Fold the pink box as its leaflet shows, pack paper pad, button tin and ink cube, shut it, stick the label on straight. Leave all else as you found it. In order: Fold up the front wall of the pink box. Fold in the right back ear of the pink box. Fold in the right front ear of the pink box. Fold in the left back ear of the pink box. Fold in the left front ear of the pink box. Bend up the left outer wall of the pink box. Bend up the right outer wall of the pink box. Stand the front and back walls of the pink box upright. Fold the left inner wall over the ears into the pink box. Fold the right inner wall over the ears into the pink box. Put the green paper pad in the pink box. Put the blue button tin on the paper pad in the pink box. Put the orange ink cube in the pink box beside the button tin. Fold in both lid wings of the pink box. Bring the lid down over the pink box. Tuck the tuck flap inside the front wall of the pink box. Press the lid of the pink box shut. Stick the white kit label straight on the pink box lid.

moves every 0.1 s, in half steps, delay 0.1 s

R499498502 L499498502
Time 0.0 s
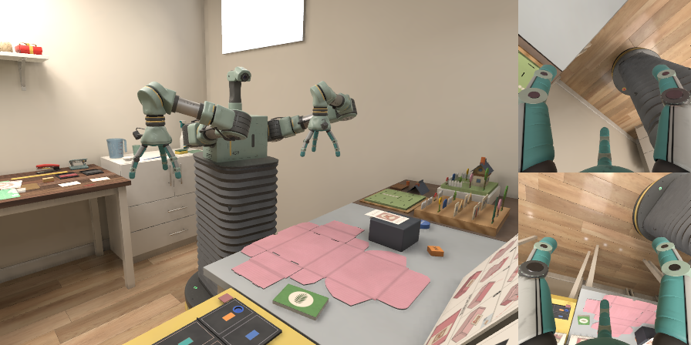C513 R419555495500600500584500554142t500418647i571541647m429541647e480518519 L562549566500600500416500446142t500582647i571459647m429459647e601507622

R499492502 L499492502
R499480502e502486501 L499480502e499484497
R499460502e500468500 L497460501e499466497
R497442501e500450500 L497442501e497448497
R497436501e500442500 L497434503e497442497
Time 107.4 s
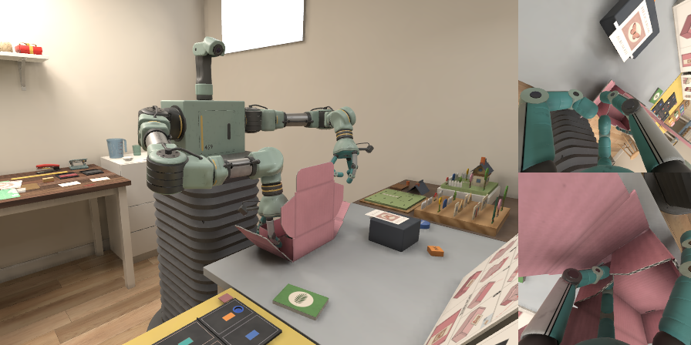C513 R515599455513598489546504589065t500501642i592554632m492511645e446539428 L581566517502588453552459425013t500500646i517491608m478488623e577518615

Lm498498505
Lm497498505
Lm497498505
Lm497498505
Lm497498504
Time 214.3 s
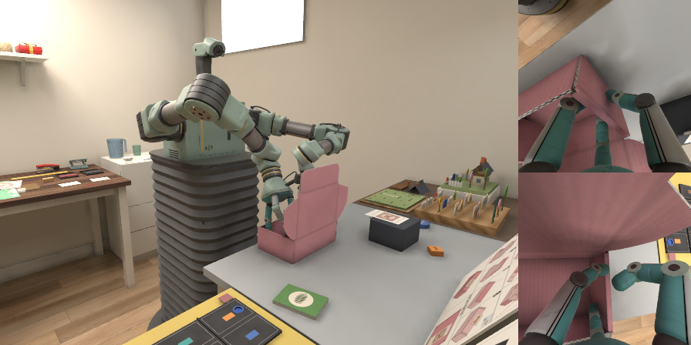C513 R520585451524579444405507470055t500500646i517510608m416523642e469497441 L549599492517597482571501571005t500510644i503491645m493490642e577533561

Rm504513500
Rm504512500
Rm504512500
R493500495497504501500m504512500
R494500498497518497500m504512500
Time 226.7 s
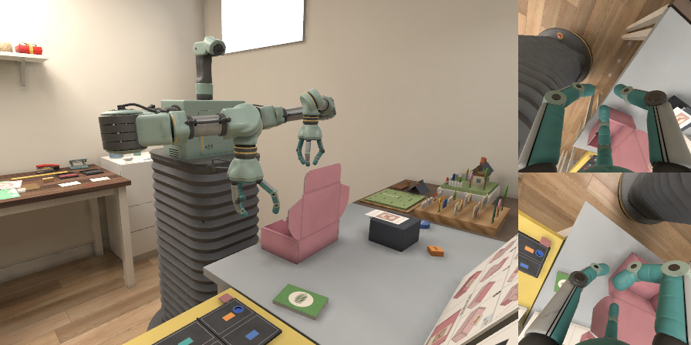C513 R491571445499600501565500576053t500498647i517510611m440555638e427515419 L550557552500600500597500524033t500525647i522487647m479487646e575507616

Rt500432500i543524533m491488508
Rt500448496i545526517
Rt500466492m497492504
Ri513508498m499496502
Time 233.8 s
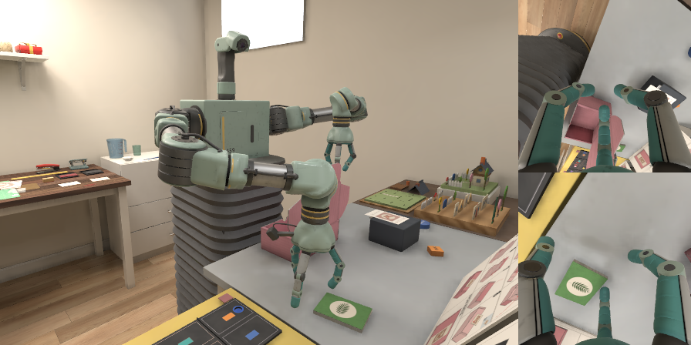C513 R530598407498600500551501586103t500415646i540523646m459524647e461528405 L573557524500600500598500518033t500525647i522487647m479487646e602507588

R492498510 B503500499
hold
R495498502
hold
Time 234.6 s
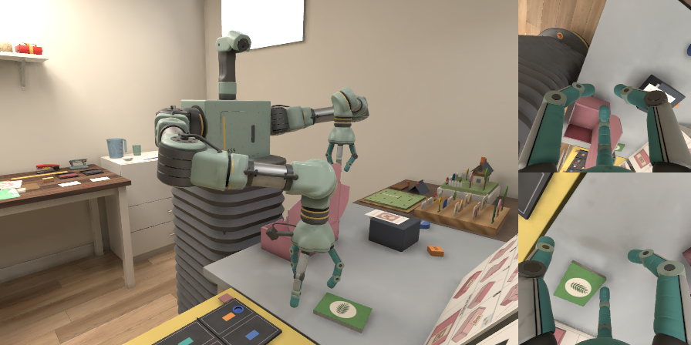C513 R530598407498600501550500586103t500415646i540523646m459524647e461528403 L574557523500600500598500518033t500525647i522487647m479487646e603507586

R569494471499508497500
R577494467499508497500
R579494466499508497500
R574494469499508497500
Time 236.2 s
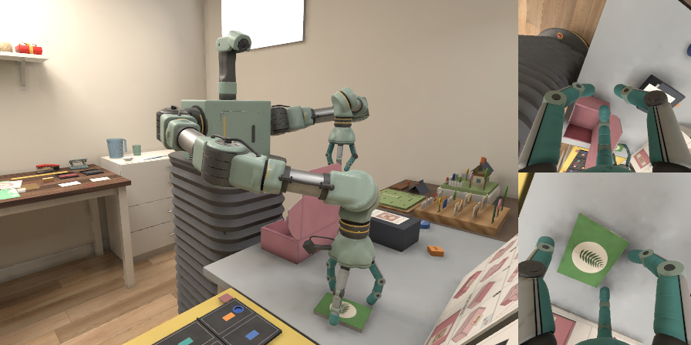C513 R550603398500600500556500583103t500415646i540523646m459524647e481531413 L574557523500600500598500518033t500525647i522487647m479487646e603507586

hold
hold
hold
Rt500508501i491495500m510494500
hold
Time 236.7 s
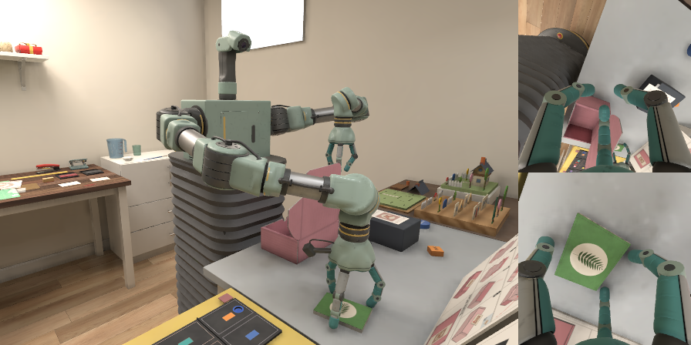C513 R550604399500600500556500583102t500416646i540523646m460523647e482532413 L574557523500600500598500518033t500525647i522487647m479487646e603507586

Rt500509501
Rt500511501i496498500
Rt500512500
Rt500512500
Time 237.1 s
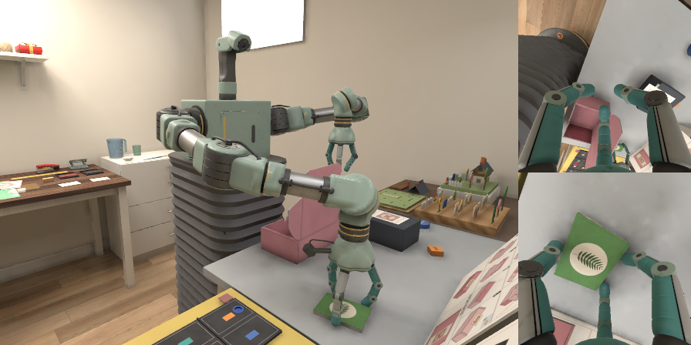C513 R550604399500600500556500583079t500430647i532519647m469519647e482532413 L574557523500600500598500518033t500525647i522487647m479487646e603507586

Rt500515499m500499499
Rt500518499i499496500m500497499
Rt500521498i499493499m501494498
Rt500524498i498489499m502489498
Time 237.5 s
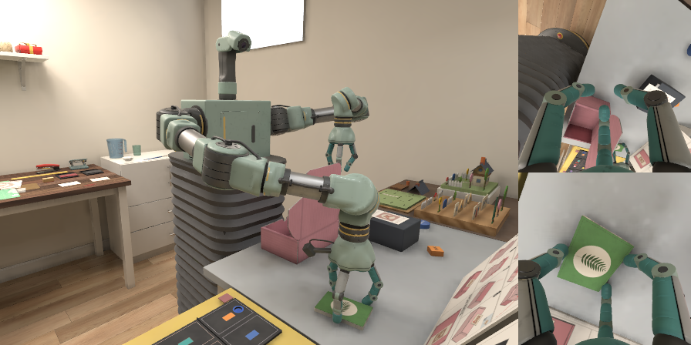C513 R550604399500600500556500583078t500436645i531522647m468522647e482532413 L574557523500600500598500518033t500525647i522487647m479487646e603507586

Rt500525499i498484498m502484497
Rt500522501i496483497m504483497
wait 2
R494474500
R487444500
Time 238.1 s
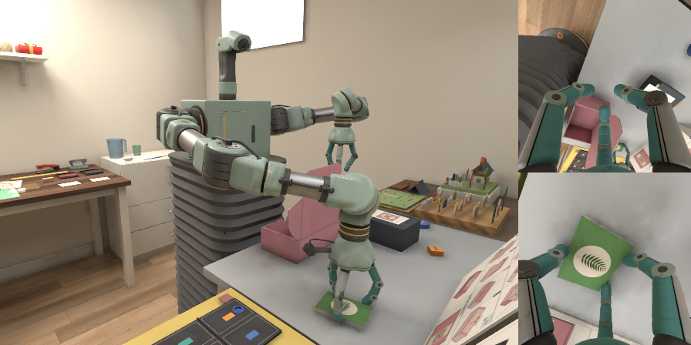C513 R550604399500600500556500583077t500436645i531521647m469521646e482532413 L574557523500600500598500518033t500525647i522487647m479487646e603507586

R475410500
R462384500
R451370500
R449372501
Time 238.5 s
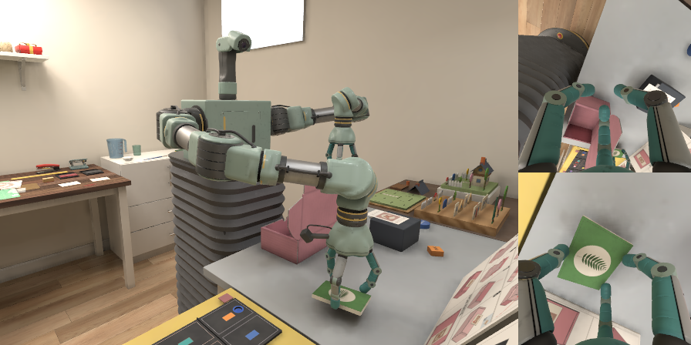C513 R547593398500600500556500583076t500436646i531520647m469520646e478525410 L574557523500600500598500518033t500525647i522487647m479487646e603507586

R460406501
R476444502
hold
R496492501
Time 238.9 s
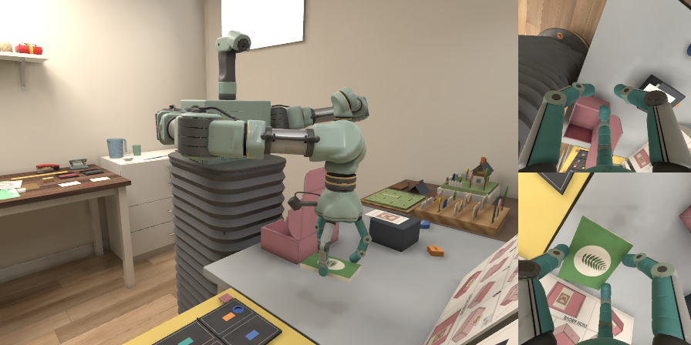C513 R541577399500600500556500583076t500436646i531520647m469520646e471514406 L574557523500600500598500518033t500525647i522487647m479487646e603507586

hold
hold
hold
hold
R496496501
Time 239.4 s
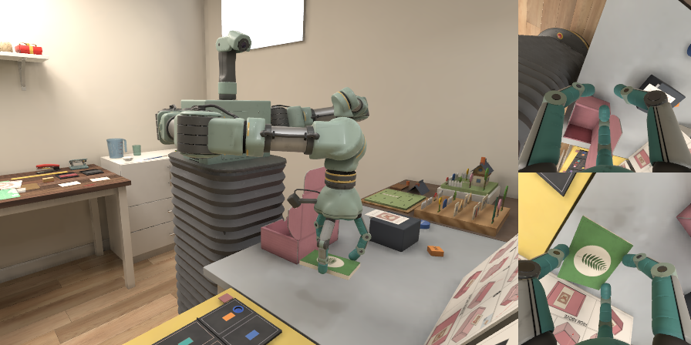C513 R541577399500600500556500583076t500436646i531520647m469520646e470514406 L574557523500600500598500518033t500525647i522487647m479487646e603507586

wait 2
R461498514500502500500
R424498529500506500500
R394498542500508500500
R382498548500510500500
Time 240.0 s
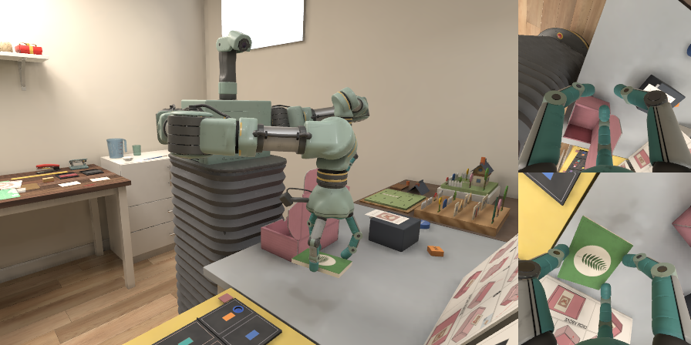C513 R535577401500600500557500582076t500436646i531520647m469520646e466514405 L574557523500600500598500518033t500525647i522487647m479487646e603507586

R383500557500510500500
R387500564500510500500
R394500573500510500500
R400500580500510500500
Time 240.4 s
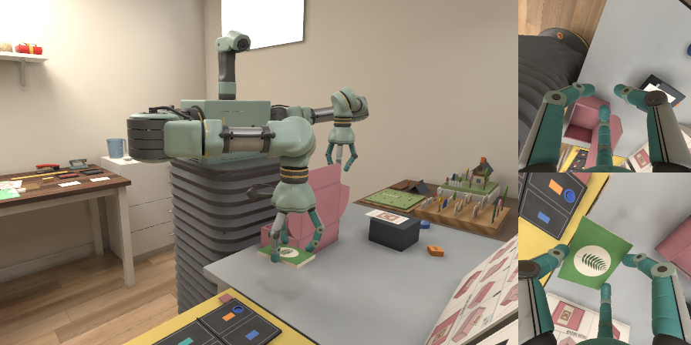C513 R517577410500600500562500579076t500436646i531520647m469520646e449515400 L574557523500600500598500518033t500525647i522487647m479487646e603507586

R406502588502510501500
R412502594502510501500
R429502602502510501500
R449502611502510501500
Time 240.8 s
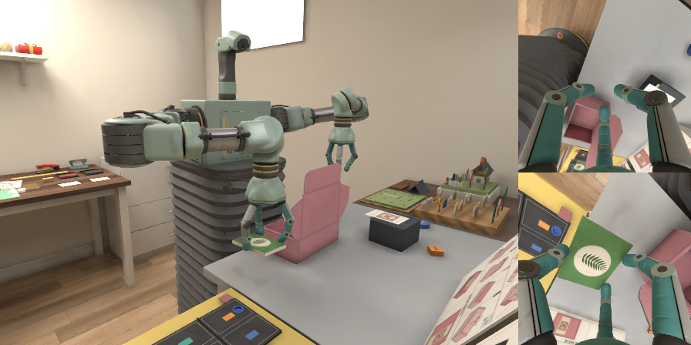C513 R503577423500600500566500575076t500436646i531520647m469520646e438518399 L574557523500600500598500518033t500525647i522487647m479487646e603507586

R485502616
R518504614500506500500
R549504608
R569504600
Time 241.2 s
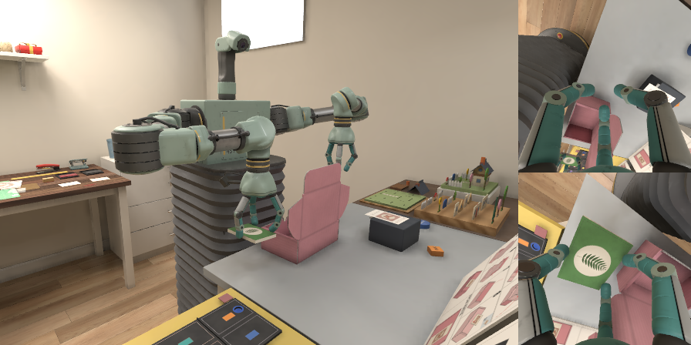C513 R501578441500600500569500572076t500436646i531520647m469520646e443521399 L574557523500600500598500518033t500525647i522487647m479487646e603507586

R581504596
R586504593502500501500
R589504592
R589502590
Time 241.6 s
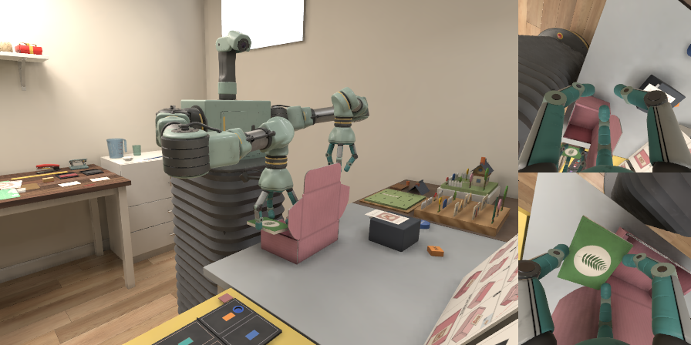C513 R514579456500600500570500572076t500436646i531520647m469520646e464524404 L574557523500600500598500518033t500525647i522487647m479487646e603507586

R587502590
R583502584
R559502563
R534500537
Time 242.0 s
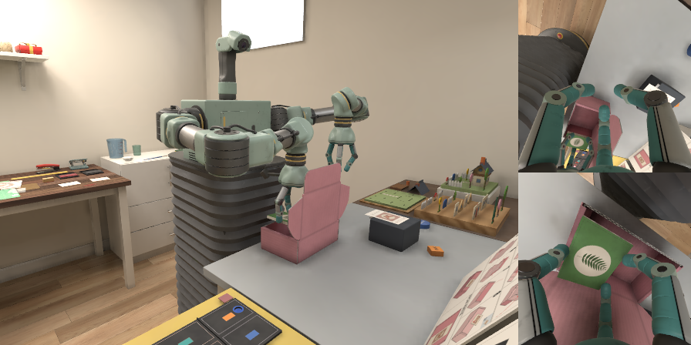C513 R528580469499600500570500572076t500436646i531520647m469520646e483525413 L574557523500600500598500518033t500525647i522487647m479487646e603507586

hold
hold
hold
hold
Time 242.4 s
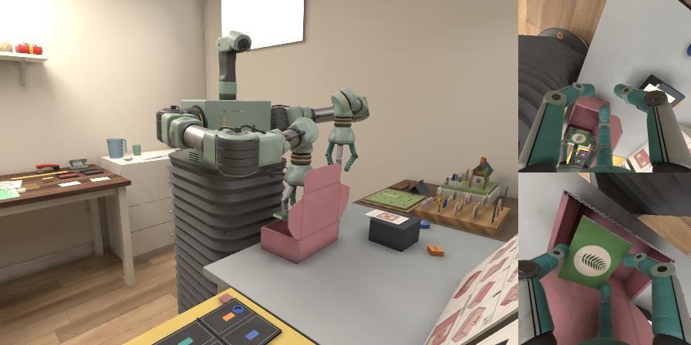C513 R531580472500600500570500572076t500436646i531520647m469520646e488526417 L574557523500600500598500518033t500525647i522487647m479487646e603507586

R503522497
R506546496
R506570494500502500500
R504578495
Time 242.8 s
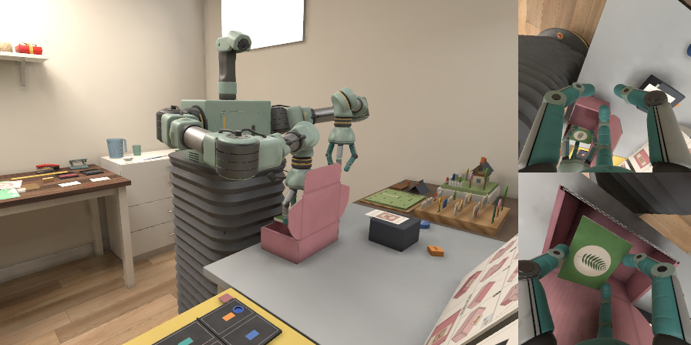C513 R532584472500600500569500572076t500436646i531520647m469520646e488528417 L574557523500600500598500518033t500525647i522487647m479487646e603507586

R501582496
R498578499
R498568499
R497552501
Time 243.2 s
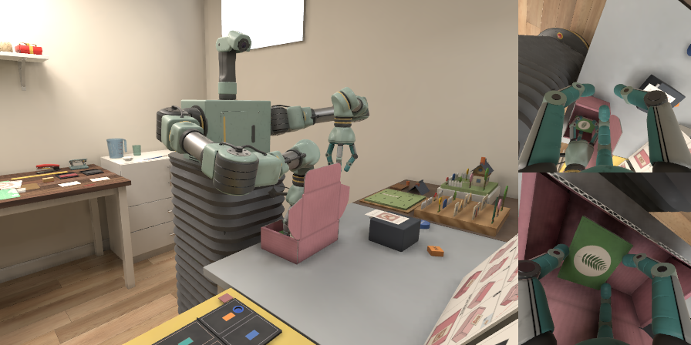C513 R533597471500600500570500571076t500436646i531520647m469520646e487536418 L574557523500600500598500518033t500525647i522487647m479487646e603507586

R497532501
hold
hold
hold
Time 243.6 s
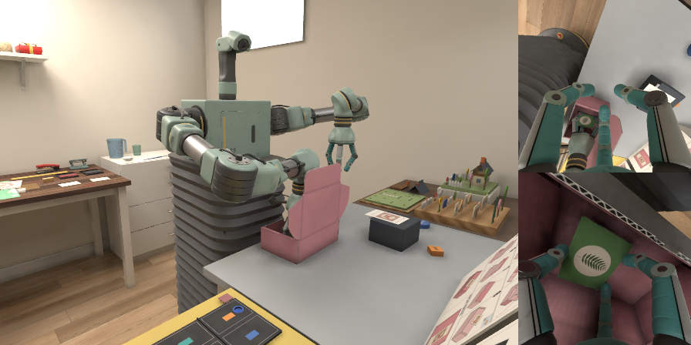C513 R533602471500600500570500571076t500436646i531520646m469520646e486540419 L574557523500600500598500518033t500525647i522487647m479487646e603507586

hold
Rt500492500i508505500m492505500
Rt500490500i512507500m488507500
Rt500489499i513508500
Rt500490498i508505500m488507499
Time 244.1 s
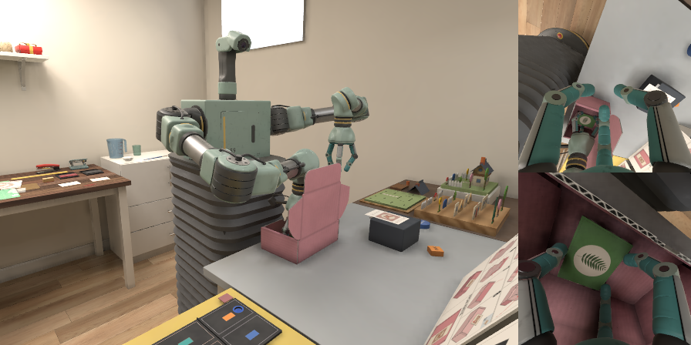C513 R533603471500600501570500571086t500431646i535523646m465523646e486541419 L574557523500600500598500518033t500525647i522487647m479487646e603507586

Rt500492499i498499500m496503499
Rt500494500i494497500m504498500
Rt500496500i489493500m512493500
Rt500499500i494495500
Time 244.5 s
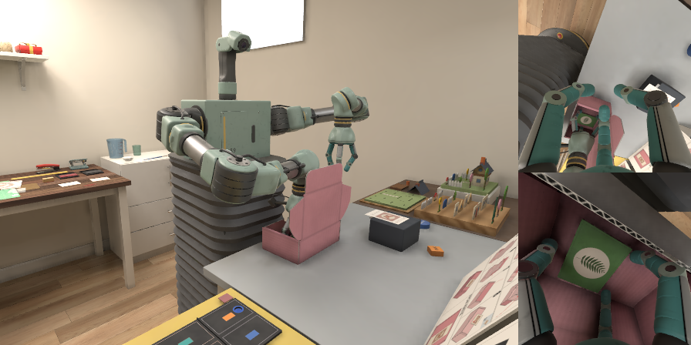C513 R533603471500600500570500571103t500419645i539526647m457528646e486541419 L574557523500600500598500518033t500525647i522487647m479487646e603507586

Rt500501500i499498500m507496500
hold
Rt500501501i502501500
Rt500502501i502500500
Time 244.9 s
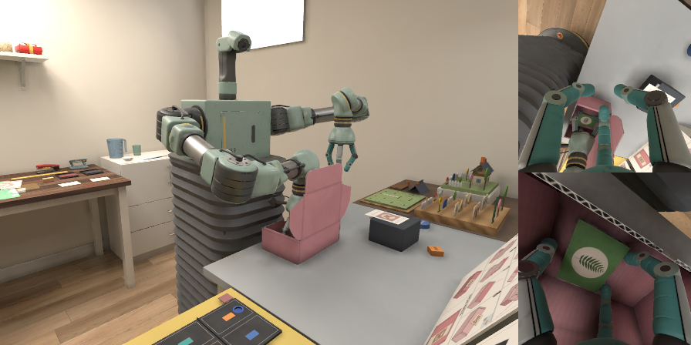C513 R533603471500600500570500571092t500419645i535522647m467522646e486541419 L574557523500600500598500518033t500525647i522487647m479487646e603507586

Rt500502501
Rt500502501
R497492501i501500500 L504498499t500505500i503498500m496498500
R499468504 L540508495500494500500t500513500i511494500m488494500
R502438507 L582520490500488500500t500519500i517490500m483491500
R499410508 L617530488500484500500t500515500i514492500
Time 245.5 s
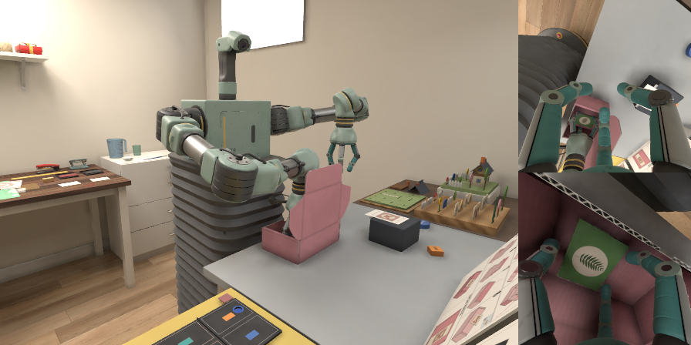C513 R533601471500600500570500571091t500422646i537522647m468521646e486540419 L577558523500600500598500519048t500533647i528484647m473484646e603507587

R496394505 L634536487500482500500
R480388495500498500500 L638536487501480498500m496498500
R464392481500496500500 L639536485501480498500
R437416457500494500500 L639536485501480498500
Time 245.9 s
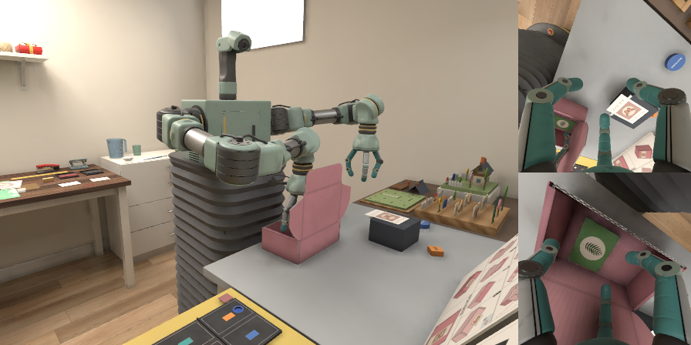C513 R532585472500600500570500572091t500422646i537522647m468521646e488531418 L597563520499600500596501529073t500545647i539478647m462478646e602510590

R415442434500492500500 L639536483499480497500
R399462420500490500500 L639536483499480497500
R390472413500488500500 L639536483499480497500
R389474411500488500500 L637540484501482498500
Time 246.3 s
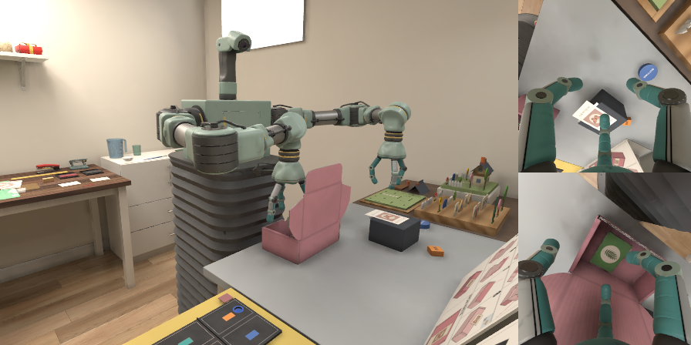C513 R517575460501600500566500575091t500422646i537522647m468521646e472522407 L622570517499600500592501540073t500545647i539478647m461478646e604513585

R387478412499488502500 L633546483501482498500
R389476411499488502500 L615568481501486498500
R389476413499488502500 L593592477499488496500e517532426
R389476411500488500500 L565616476e512546430
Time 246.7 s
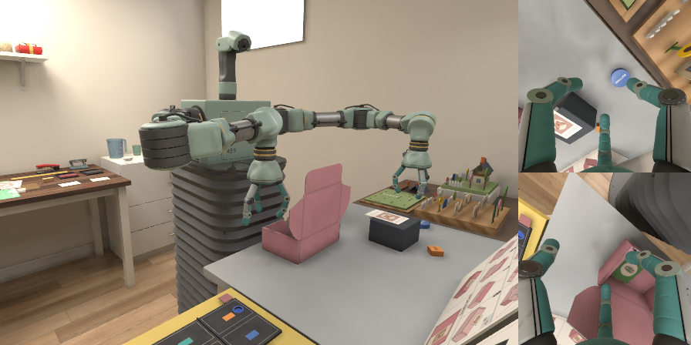C513 R502572448500600500562500579091t500422646i537522647m468521646e455519401 L640578514498600500588501547073t500545647i539478647m461478646e606515578

R387478412500488500500 L542622476e506556439
R387478412500488500500 L521594482
R387476412500488500500
R387476412500488500500
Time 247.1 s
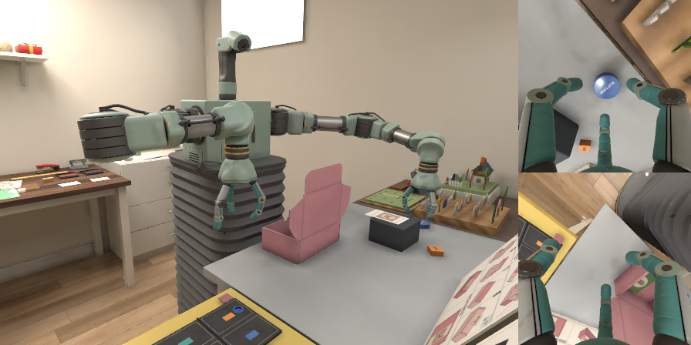C513 R485569434500600500556500583091t500422646i537522647m468521646e428515399 L647595511500600500587500549073t500545647i539478647m461478646e607522569

R394478416499488502500
R422484439
R455490465
R481496487
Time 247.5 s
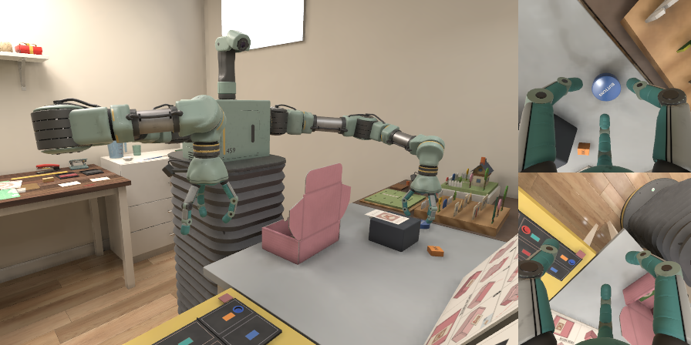C513 R470566422500600500551500586091t500422646i537522647m468521646e404513404 L647597511500600500587500549073t500545647i539478647m461478646e607523568

hold
hold
hold
hold
